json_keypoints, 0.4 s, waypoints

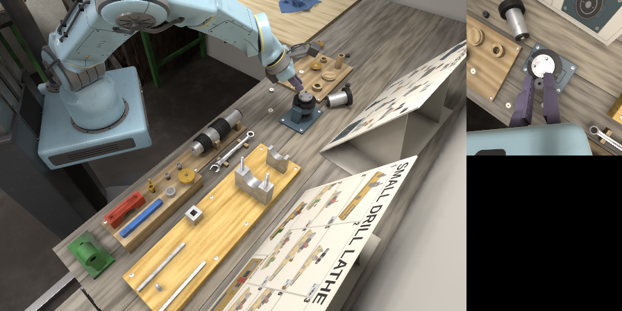R 606 -173 123, 61 -18 -77, -29 -96 -1, 14. Base. Camera 254 -739 636, 17 60 -78, 95 -30 -2
{"arm": {"points": [532.3, -151.5, 215.7, 610.7, -156.6, 123.4, 600.9, -188.8, 123.0]}, "base": [0.0, 0.0, 0.000]}

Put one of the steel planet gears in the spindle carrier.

{"arm": {"points": [530.7, -157.5, 210.7, 608.6, -164.4, 118.4, 599.8, -193.2, 118.0]}, "base": [-0.1, 0.0, 0.000]}
